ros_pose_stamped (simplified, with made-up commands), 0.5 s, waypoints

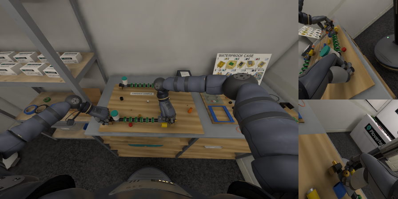R 438 -105 86, 0 1 -100, -88 -47 0, 24, tips 15 27 125, 24 67 125, 6 66 125, -10 40 66, -21 39 60. L 420 287 41, 2 -2 -100, 0 100 -2, 0, tips 35 -65 102, 20 -42 64, 6 -40 64, -10 -37 59, -22 -37 55. Base. Head 2 50. Camera 124 2 630, 64 2 -76, 3 -100 0
right_pose: {position: {x: 0.4375, y: -0.1052, z: 0.0856}, orientation: {x: -0.857, y: 0.515, z: 0.000, w: 0.003}}
right_gripper: {position: 0.0239}
right_thumb: {thumb_x: 0.0145, thumb_y: 0.0275, thumb_z: 0.1245}
right_index: {index_x: 0.0237, index_y: 0.0665, index_z: 0.1252}
right_middle: {middle_x: 0.0065, middle_y: 0.0663, middle_z: 0.1248}
right_ring: {ring_x: -0.0098, ring_y: 0.0400, ring_z: 0.0658}
right_little: {little_x: -0.0214, little_y: 0.0387, little_z: 0.0596}
left_pose: {position: {x: 0.4199, y: 0.2872, z: 0.0412}, orientation: {x: -0.002, y: 1.000, z: -0.011, w: 0.010}}
left_gripper: {position: 0.0000}
left_thumb: {thumb_x: 0.0349, thumb_y: -0.0650, thumb_z: 0.1020}
left_index: {index_x: 0.0205, index_y: -0.0417, index_z: 0.0638}
left_middle: {middle_x: 0.0056, middle_y: -0.0400, middle_z: 0.0641}
left_ring: {ring_x: -0.0096, ring_y: -0.0374, ring_z: 0.0586}
left_little: {little_x: -0.0219, little_y: -0.0374, little_z: 0.0546}
base: {forward: 0.0000, left: 0.0000, turn_left: 0.000}
head: {pan: 0.028, tilt: 0.873}

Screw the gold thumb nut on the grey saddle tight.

right_pose: {position: {x: 0.4398, y: -0.1056, z: 0.0845}, orientation: {x: -0.843, y: 0.539, z: -0.002, w: 0.003}}
right_gripper: {position: 0.0130}
right_thumb: {thumb_x: 0.0145, thumb_y: 0.0335, thumb_z: 0.1245}
right_index: {index_x: 0.0238, index_y: 0.0609, index_z: 0.1252}
right_middle: {middle_x: 0.0065, middle_y: 0.0607, middle_z: 0.1248}
right_ring: {ring_x: -0.0099, ring_y: 0.0400, ring_z: 0.0659}
right_little: {little_x: -0.0212, little_y: 0.0387, little_z: 0.0596}
left_pose: {position: {x: 0.4189, y: 0.2880, z: 0.0300}, orientation: {x: -0.002, y: 1.000, z: -0.001, w: 0.000}}
left_thumb: {thumb_x: 0.0347, thumb_y: -0.0656, thumb_z: 0.1022}
left_index: {index_x: 0.0205, index_y: -0.0417, index_z: 0.0637}
left_middle: {middle_x: 0.0060, middle_y: -0.0415, middle_z: 0.0668}
left_ring: {ring_x: -0.0096, ring_y: -0.0374, ring_z: 0.0585}
left_little: {little_x: -0.0213, little_y: -0.0377, little_z: 0.0547}
head: {pan: 0.030, tilt: 0.873}
